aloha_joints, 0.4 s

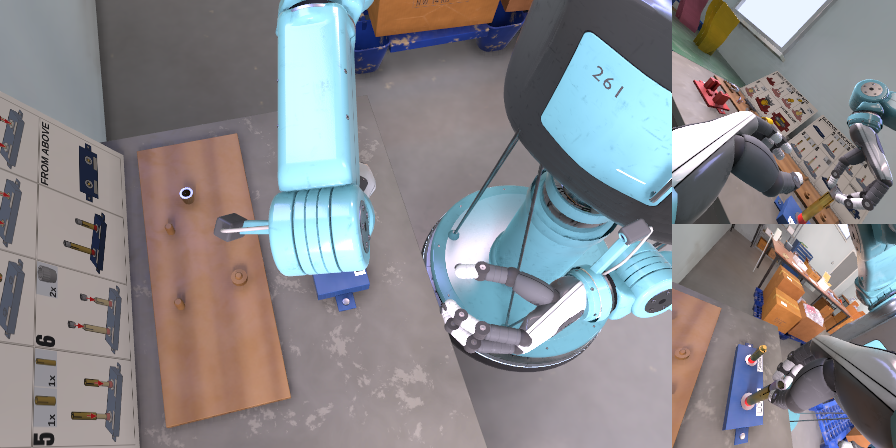R joints 110 10 -106 62 118 -116 -156, 507 -139 131, 0 0 -100, -88 -47 0, 12, tips 15 33 125, 24 60 126, 6 61 126. L joints 1 14 -32 128 -15 -24 109, 459 9 123, 43 -90 0, -90 -43 0, 31, tips 15 -23 124, 21 -70 125, 4 -70 125. Torso joints 227. Base. Camera 722 67 720, -32 -32 -89, -74 68 3
[0.024, 0.238, -0.554, 2.241, -0.258, -0.419, 1.910, 0.33, 0.015, -0.023, 0.124, 0.021, -0.070, 0.125, 0.004, -0.070, 0.125, 1.918, 0.183, -1.848, 1.085, 2.062, -2.019, -2.726, 0.13, 0.015, 0.033, 0.125, 0.024, 0.060, 0.126, 0.006, 0.061, 0.126, 0.227, 0.000, 0.000, 0.000]

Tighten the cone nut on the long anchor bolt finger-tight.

[0.024, 0.238, -0.554, 2.241, -0.258, -0.419, 1.910, 0.33, 0.015, -0.024, 0.124, 0.021, -0.069, 0.126, 0.004, -0.070, 0.125, 1.912, 0.188, -1.841, 1.072, 2.078, -2.015, -2.685, 0.00, 0.016, 0.043, 0.121, 0.023, 0.056, 0.124, 0.006, 0.055, 0.123, 0.227, 0.000, 0.000, 0.000]
